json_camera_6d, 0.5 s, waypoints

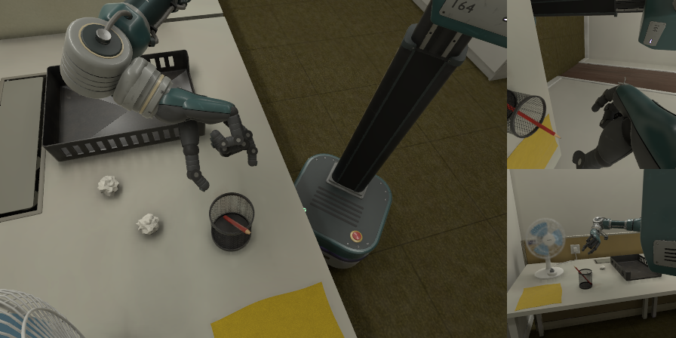R -37 2 466, 36 91 22, 85 -41 34, 46, tips 15 4 123, 15 87 123, 6 44 74, -10 40 66, -22 39 59. Camera 614, 7 -54 -84
{"arm": {"position": [-0.037, 0.002, 0.466], "rotation": [-0.398, -0.065, 0.915, 0.845, -0.414, 0.338], "gripper": 0.046, "thumb": [0.015, 0.004, 0.123], "index": [0.015, 0.087, 0.123], "middle": [0.006, 0.044, 0.074], "ring": [-0.010, 0.040, 0.066], "little": [-0.022, 0.039, 0.059]}}

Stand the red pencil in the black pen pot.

{"arm": {"position": [-0.038, -0.002, 0.463], "rotation": [-0.397, -0.066, 0.915, 0.844, -0.417, 0.336], "gripper": 0.047, "thumb": [0.015, 0.004, 0.123], "index": [0.015, 0.089, 0.124], "middle": [0.006, 0.044, 0.074], "ring": [-0.010, 0.040, 0.066], "little": [-0.021, 0.039, 0.059]}}
